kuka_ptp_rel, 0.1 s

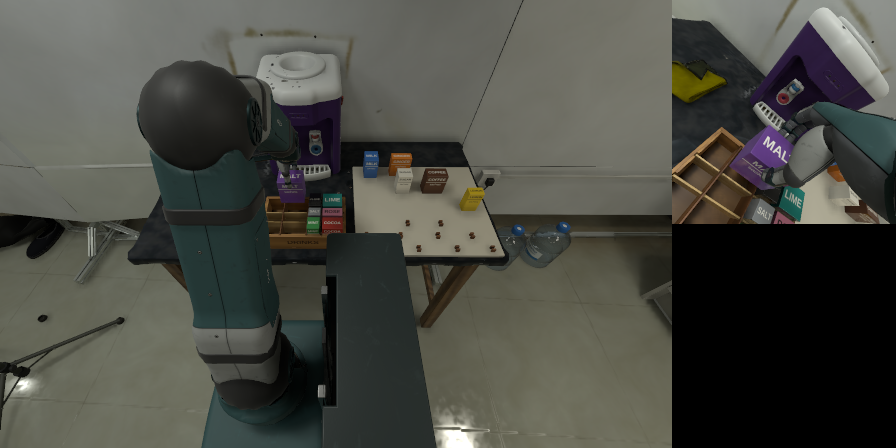R joints 90 17 117 9 0, 74 -529 957, 0 0 -100, 0 -100 0, 51, tips 15 12 124, 24 78 125, 6 78 125. Torso joints 588. Base. Head -90 52. Camera -60 98 1533, 0 -61 -79, -100 0 0

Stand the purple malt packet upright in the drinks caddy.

GRIP(36.4)
